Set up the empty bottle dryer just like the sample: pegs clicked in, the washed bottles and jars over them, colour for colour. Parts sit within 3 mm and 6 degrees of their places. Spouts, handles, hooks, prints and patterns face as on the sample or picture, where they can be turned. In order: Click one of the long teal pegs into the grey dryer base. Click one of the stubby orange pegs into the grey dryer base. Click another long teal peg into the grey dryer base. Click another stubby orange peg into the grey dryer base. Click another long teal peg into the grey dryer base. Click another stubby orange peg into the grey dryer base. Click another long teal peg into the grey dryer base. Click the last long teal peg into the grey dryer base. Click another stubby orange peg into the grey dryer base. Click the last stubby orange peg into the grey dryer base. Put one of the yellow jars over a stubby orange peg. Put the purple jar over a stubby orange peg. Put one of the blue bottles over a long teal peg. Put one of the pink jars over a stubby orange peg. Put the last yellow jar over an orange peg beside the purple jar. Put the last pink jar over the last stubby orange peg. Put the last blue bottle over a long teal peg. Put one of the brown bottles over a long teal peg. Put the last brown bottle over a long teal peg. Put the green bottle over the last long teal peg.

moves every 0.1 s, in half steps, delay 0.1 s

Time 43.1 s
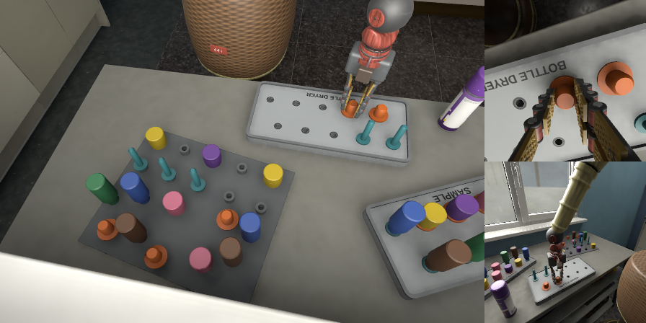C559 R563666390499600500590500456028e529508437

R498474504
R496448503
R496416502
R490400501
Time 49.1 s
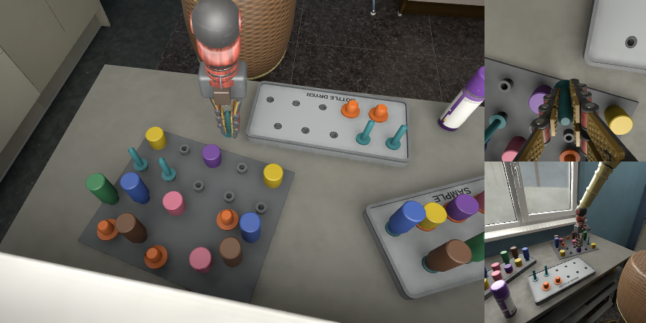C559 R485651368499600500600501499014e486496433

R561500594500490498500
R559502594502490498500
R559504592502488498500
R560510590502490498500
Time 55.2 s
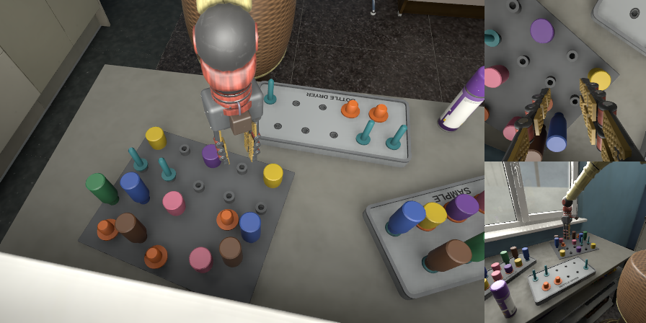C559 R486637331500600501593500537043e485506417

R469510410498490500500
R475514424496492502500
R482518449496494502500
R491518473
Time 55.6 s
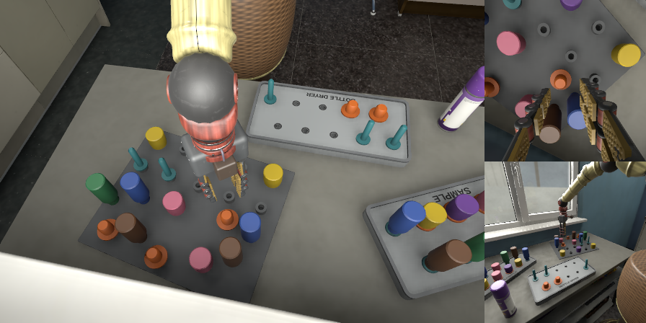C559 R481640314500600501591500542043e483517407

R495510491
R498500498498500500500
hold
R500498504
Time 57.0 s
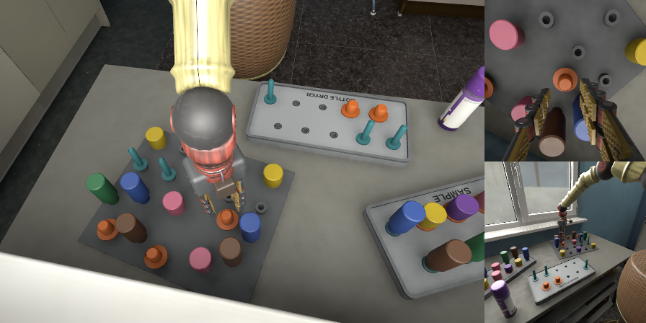C559 R480654313500600500590500543043e482527401

R500556504498500500477
R500536502
R500526504
hold
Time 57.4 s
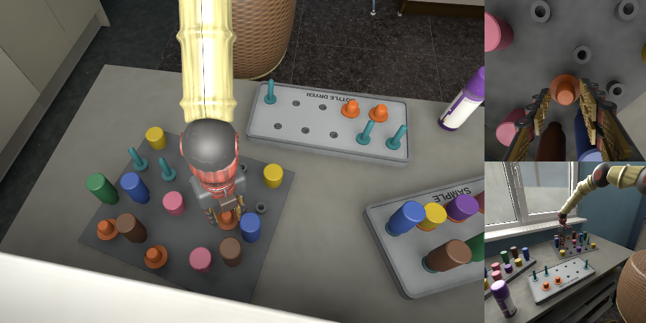C559 R480665313500600500590500543041e482533399

hold
hold
hold
hold
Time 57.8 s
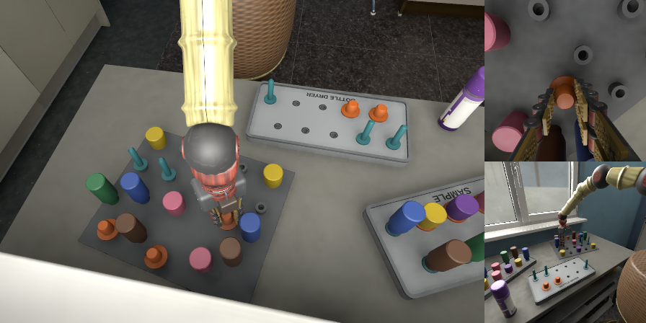C559 R480666313500600500590500543027e482533399

hold
R498496502500500500504
hold
hold
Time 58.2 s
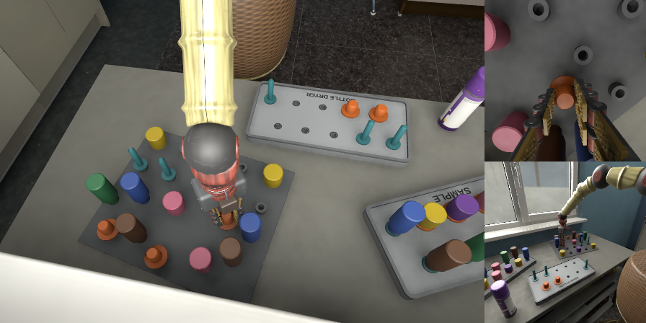C559 R480666313500600500590500543027e482533399

hold
hold
hold
R500468504
R505442511
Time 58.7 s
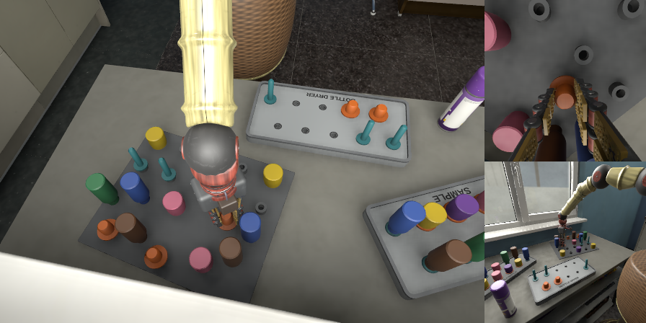C559 R480666313500600500590500543027e482532399

R522426533500504500500
R545436564500508500500
R562454584500510500500
R571472593502510498500
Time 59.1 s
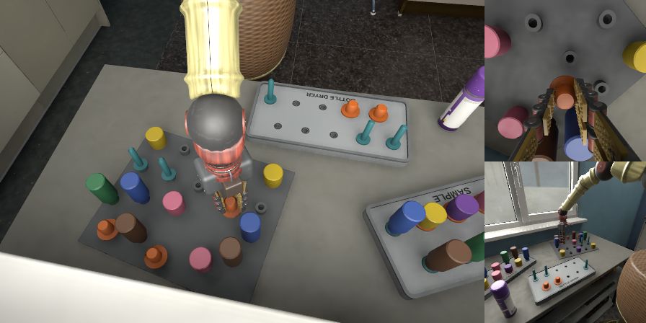C559 R486654321500600499592501539027e486518408

R571486595502512498500
R571492593502512498500
R571496595502512498500
R571496597502512498500
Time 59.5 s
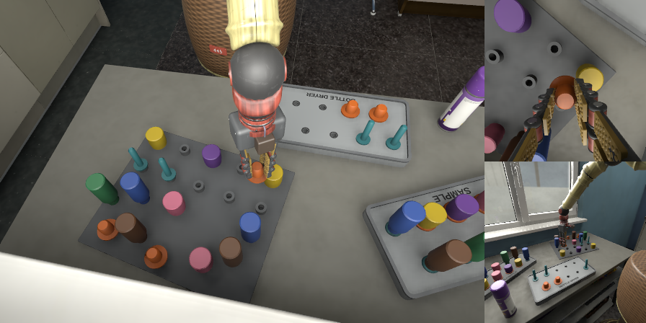C559 R501651340500600499595501532027e494508418

R571496597502512500500
R573496597502512500500
R573498597502512498500
R571498597502512498500
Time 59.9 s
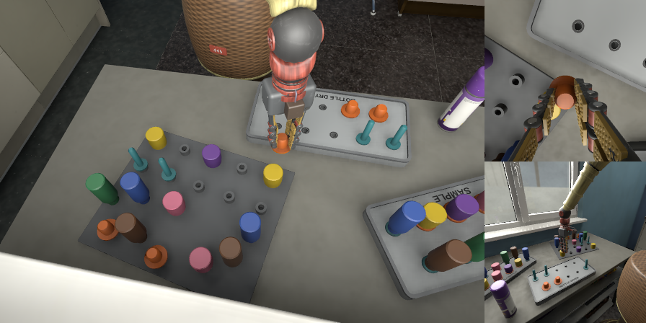C559 R517651359499600499597501524027e502501428

R571496595500512498500
R571496595500512498500
R571500595502510498500
R569506595502510498500
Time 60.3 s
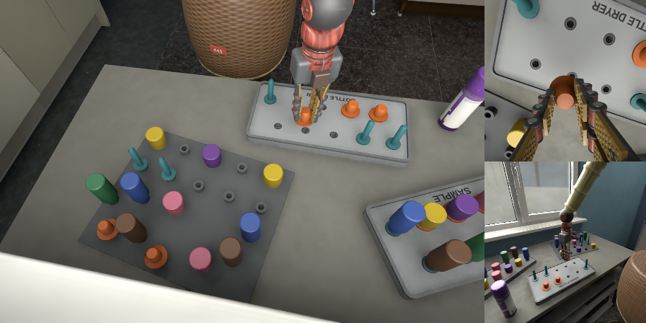C559 R532651378499600499599501515027e509497438

R564516584502510498500
R554526571500510498500
R533534544
R514534520
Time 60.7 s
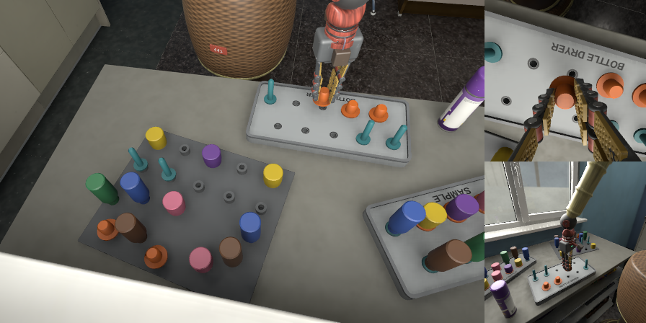C559 R544656394499600499600501508027e517497443

R502522504502500498500
hold
hold
hold
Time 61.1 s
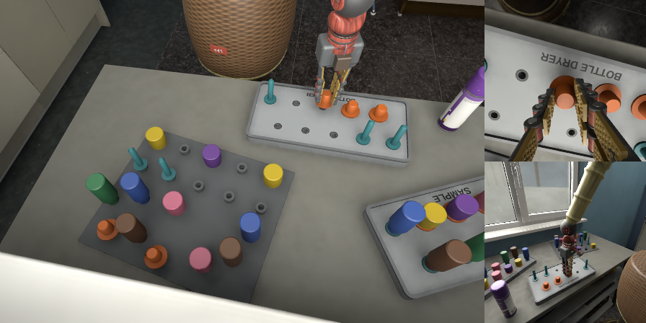C559 R545660394500600500600500508027e517499441

R500500504
R498506502
R498508502
R498506502
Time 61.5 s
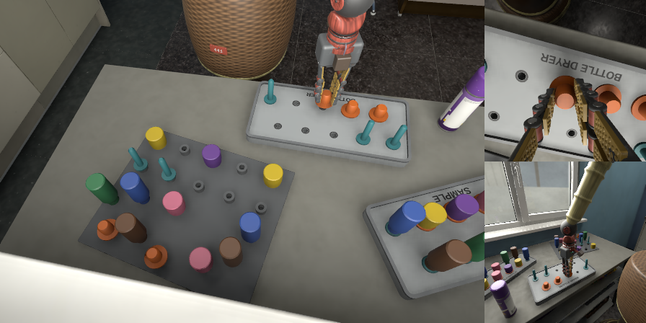C559 R545661395500600500600500508027e518500440

R498504502
R500502502
R500502502
R500506504
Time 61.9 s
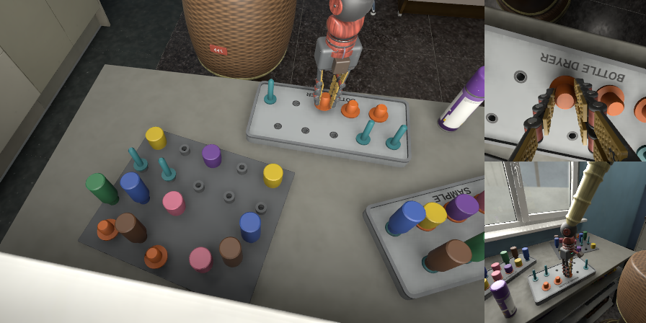C559 R545662395500600500600500508027e518501439

R498514504
R498520504
R497526506
R497528508
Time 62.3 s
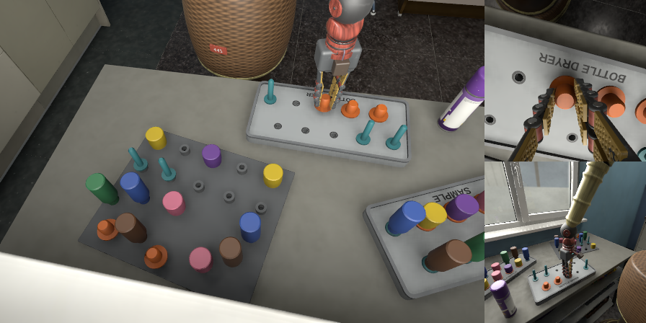C559 R545665395500600500600500508027e519503438

R495526507
R495532509502500502500
R495534509
R495536511
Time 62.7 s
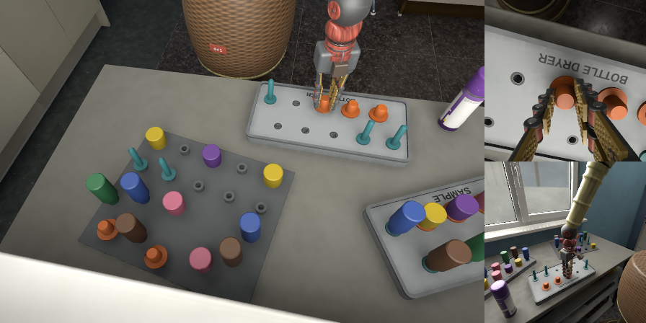C559 R545665395499600500600501508027e520504437

R493538511502500500500
R500498502500500500500
hold
hold
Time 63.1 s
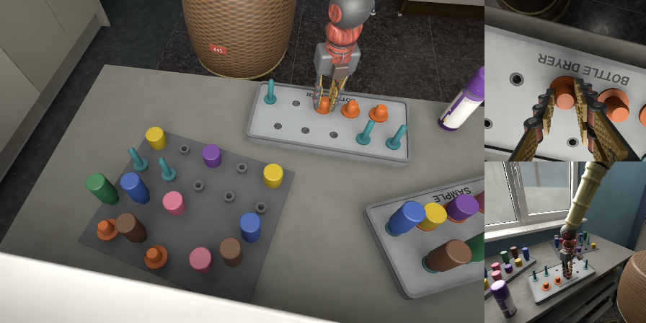C559 R545666395500600501600500508027e520504437

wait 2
R498496502
R500496502498500500513
R500498502
hold
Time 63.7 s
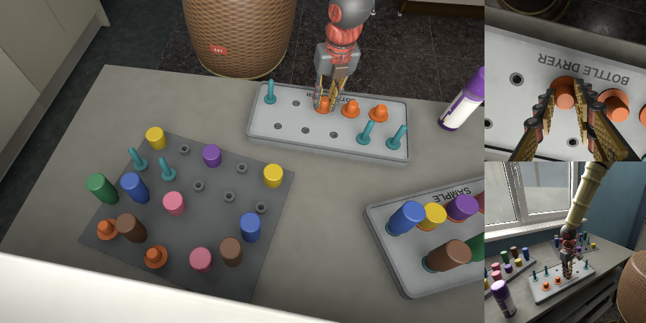C559 R545666395500600500600500508027e520504437

hold
R500486502
R498462502
R498432502
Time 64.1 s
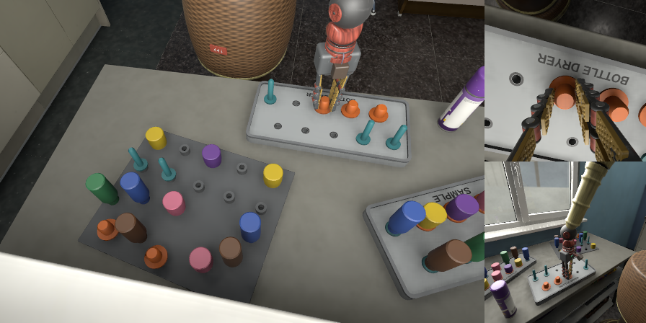C559 R545665394500600500600500508038e519502439

R496406503
R482400498
R452414480
R422440462502500500490
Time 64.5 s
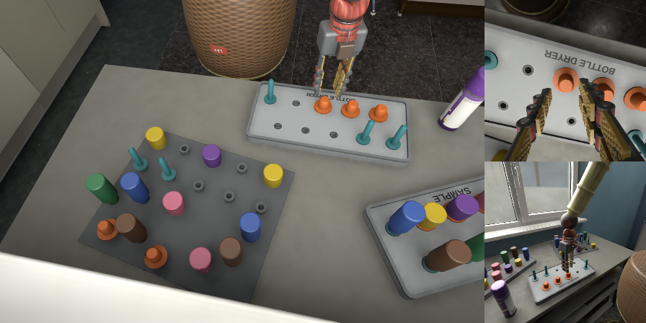C559 R543647394500600499600500508040e511491448

R403464452
R397480449
R397490451
R397494453
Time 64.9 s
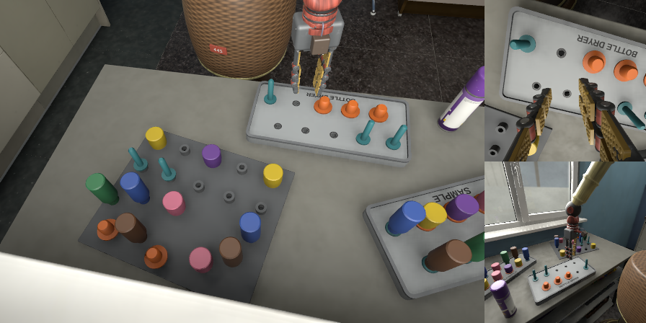C559 R524641384501600500600499508039e500489446

R397494451498500504500
R395494449
R395494449
R395494449
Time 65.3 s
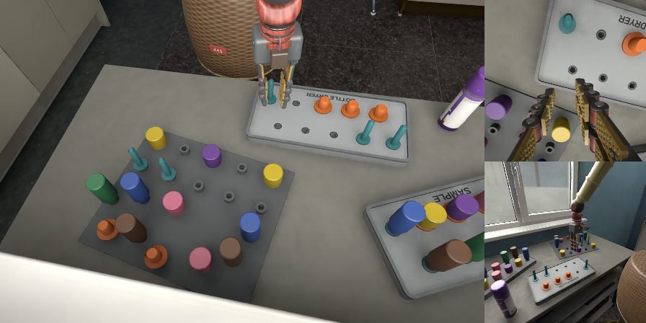C559 R503640374500600500600500508030e491490441

R395494451
R395496451
R395496451
R395494449
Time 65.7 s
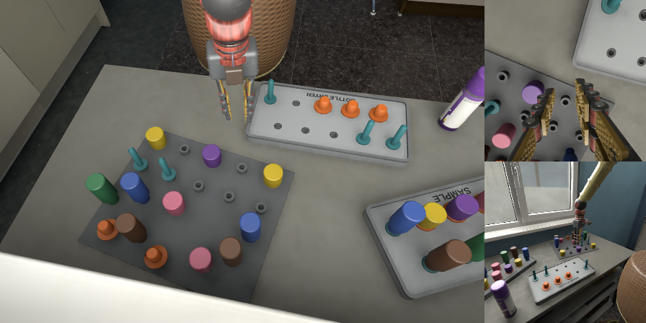C559 R482639363501600500600499508030e482493435

R395492449
R397496451
R397500451
R401504452
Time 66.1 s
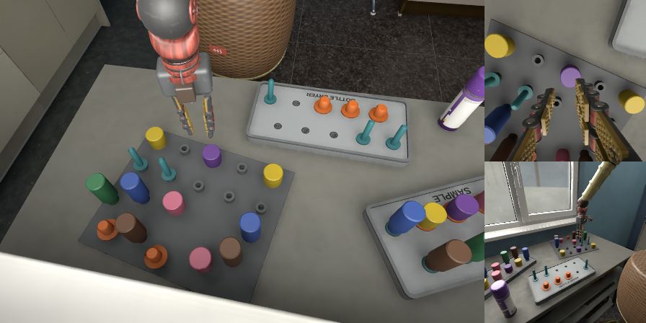C559 R461639353501600500600499508030e472498429

R412512459
R429516467
R454520480498500502500
R475518489
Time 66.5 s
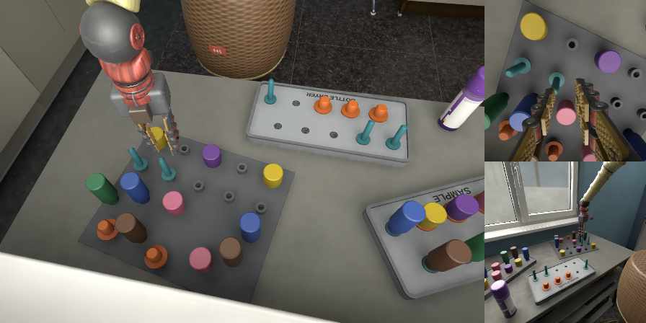C559 R444642344500600500600500508030e464504423

hold
R498500502
hold
hold
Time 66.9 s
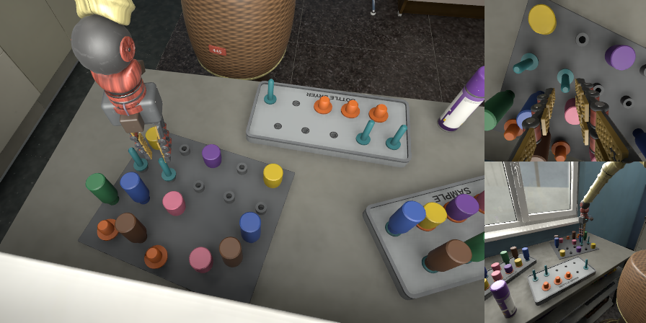C559 R443644343500600499600500508030e464506422

hold
hold
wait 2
R498522502
R498548500
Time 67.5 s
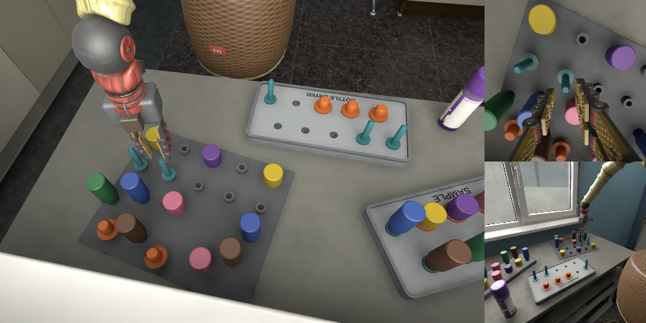C559 R443645343500600499600500508030e464506421

R498572500502500500500
R498570498
R500564502
R500548504498500500478
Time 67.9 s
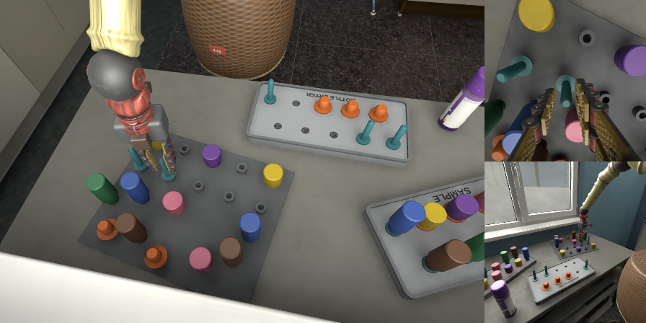C559 R443660343500600501600500508030e462515415

R499534506
R500522504
R500508502
hold
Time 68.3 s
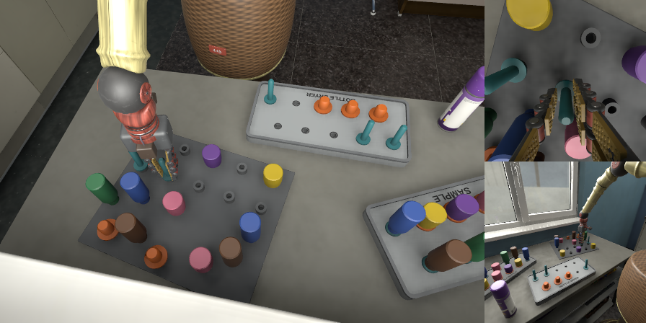C559 R443666343500600500600500508016e461519413

hold
hold
hold
R498472502
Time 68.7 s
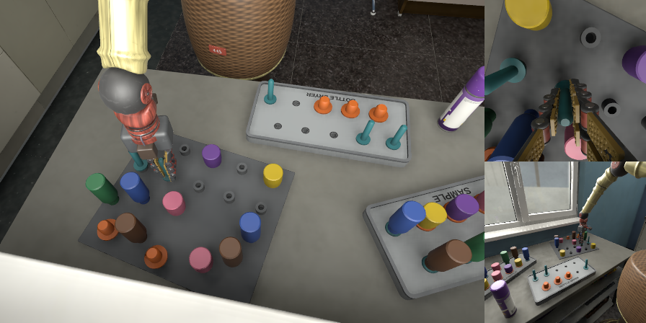C559 R443666343500600500600500508014e461519413

R502448504500500500504
R525428511
R551430524
R579444532500498500500
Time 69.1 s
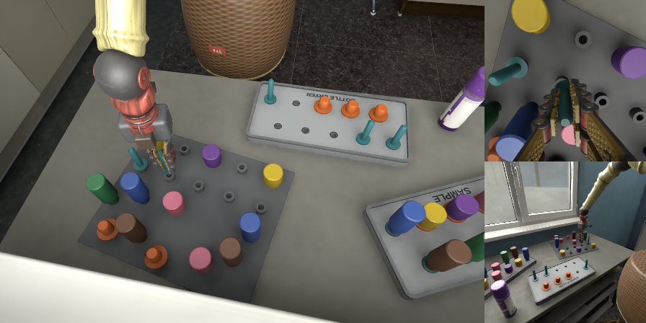C559 R448654345500600500600501508013e465510419

R594466538
R602486540502496498500
R602496540
R600500540500498498500
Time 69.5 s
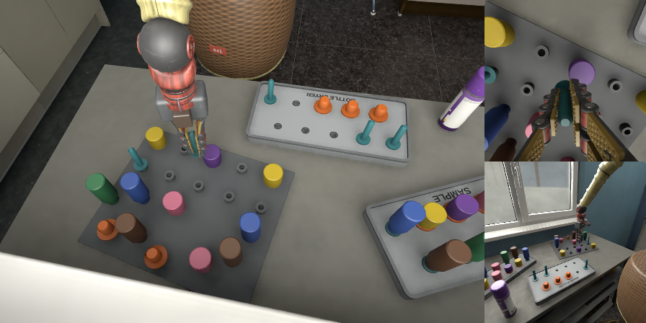C559 R468650352499600500599501510014e476503424

R602502540500498498500
R602500542500496498500
R602500542
R602500542500498498500
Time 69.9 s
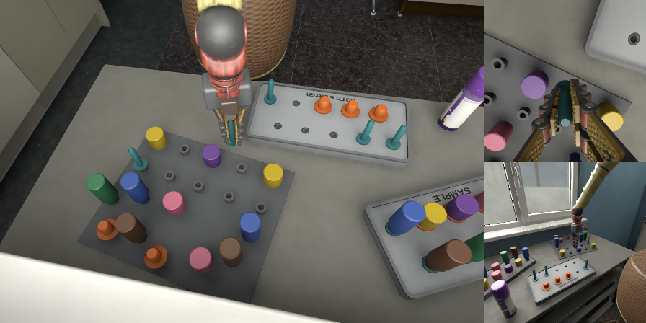C559 R489651360499600500599501512014e487500428

R604500541500498498500
R604502541500496498500
R602502540
R602504540500498498500
